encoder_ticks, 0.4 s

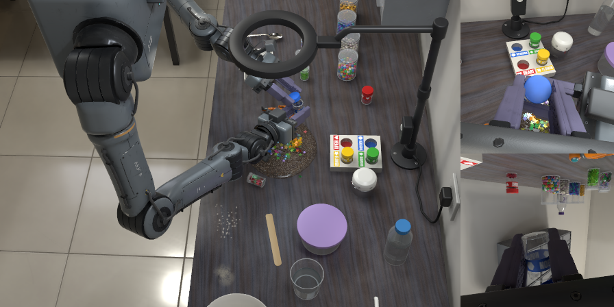R joints 5 20 -61 87 6 3 5, 394 103 121, 59 78 -22, -81 56 -17, 28. L joints -22 35 -39 122 18 -30 -166, 372 106 175, 77 -35 -53, -41 -91 0, 31. Torso joints 528. Base. Camera 421 -1015 1498, -12 57 -81, 99 10 -8
2100,2273,1352,3040,2112,2086,2109,28,1803,2442,1602,3441,2250,1709,156,31,528,0,0,2048

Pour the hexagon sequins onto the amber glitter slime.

2100,2273,1352,3040,2112,2086,2109,0,1803,2442,1602,3441,2250,1709,156,0,528,0,0,2048
